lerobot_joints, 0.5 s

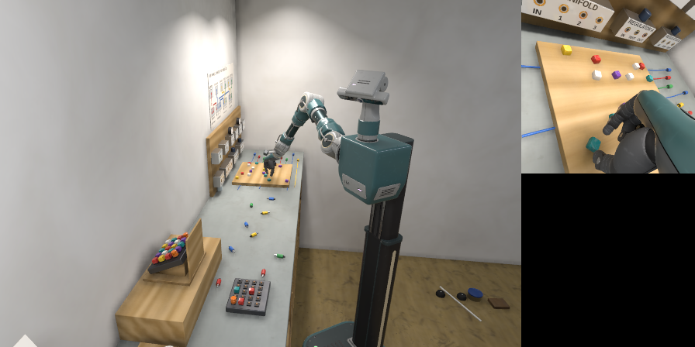R joints 31 116 -107 83 31 -6 125, 70 -768 73, 0 1 -100, 18 -98 -1, 12, tips 15 28 124, 16 66 126, 6 43 74, -10 40 66, -21 39 59. Torso joints 779. Base. Camera 907 940 866, -38 -84 -39, -91 42 0
{"j1.pos": 31.4, "j2.pos": 116.2, "j3.pos": -106.5, "j4.pos": 83.3, "j5.pos": 30.9, "j6.pos": -5.8, "j7.pos": 125.5, "grip.pos": 12, "thumb_x.pos": 15.2, "thumb_y.pos": 27.7, "thumb_z.pos": 124.1, "index_x.pos": 15.6, "index_y.pos": 66.1, "index_z.pos": 125.7, "middle_x.pos": 6.3, "middle_y.pos": 43.1, "middle_z.pos": 73.8, "ring_x.pos": -10.0, "ring_y.pos": 40.0, "ring_z.pos": 65.9, "little_x.pos": -21.4, "little_y.pos": 39.2, "little_z.pos": 59.3, "t1.pos": 778.7, "forward.pos": 0.0, "left.pos": 0.0, "turn_left.pos": 0.0}

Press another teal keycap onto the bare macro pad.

{"j1.pos": 31.9, "j2.pos": 113.5, "j3.pos": -108.2, "j4.pos": 80.3, "j5.pos": 32.4, "j6.pos": -6.5, "j7.pos": 126.7, "grip.pos": 12, "thumb_x.pos": 15.4, "thumb_y.pos": 27.6, "thumb_z.pos": 124.1, "index_x.pos": 15.5, "index_y.pos": 65.8, "index_z.pos": 125.6, "middle_x.pos": 6.2, "middle_y.pos": 43.2, "middle_z.pos": 74.1, "ring_x.pos": -10.0, "ring_y.pos": 39.7, "ring_z.pos": 65.8, "little_x.pos": -21.2, "little_y.pos": 39.2, "little_z.pos": 58.6, "t1.pos": 778.7, "forward.pos": -0.1, "left.pos": -0.1, "turn_left.pos": 0.0}
